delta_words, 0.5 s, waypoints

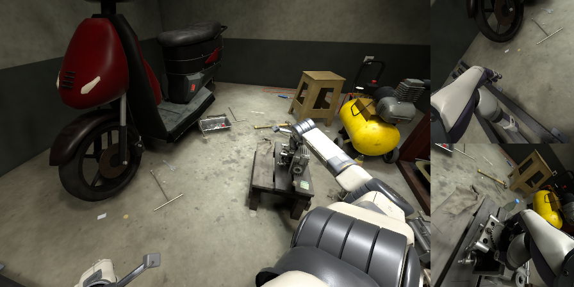R 374 548 695, 7 100 5, 36 -7 93, 5, tips 18 32 106, 18 60 108, 6 44 67, -10 40 59, -22 40 53. L -238 541 144, 0 100 0, 69 0 -72, 96, tips 15 12 123, 21 -106 124, 4 -106 125, -13 -107 122, -28 -104 102. Base. Camera 888, 0 59 81, 100 0 0

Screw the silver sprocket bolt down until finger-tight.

R down 1 tipaway 0 close 3t500500501i501494500m500500508r500500507l501499507 L right 0 B500500500
